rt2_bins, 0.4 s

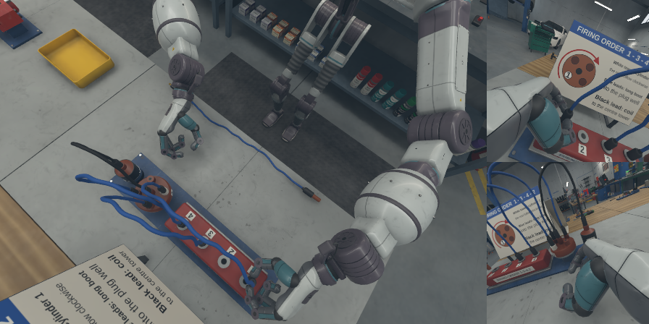R 874 -29 61, 24 77 -59, 95 -30 0, 13, tips 24 34 134, 26 82 135, 9 54 93. L 1028 340 128, 34 -74 -59, -90 -44 4, 6, tips 25 -39 133, 27 -75 135, 9 -56 78. Base. Camera 994 231 719, -31 -16 -94, -64 77 8

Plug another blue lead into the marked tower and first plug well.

0 128 128 128 128 128 128 227 128 128 128 128 128 128 128 128 128 136 128 118 129 126 128 255 128 128 128 128 128 128 128 128 128 128 128 128
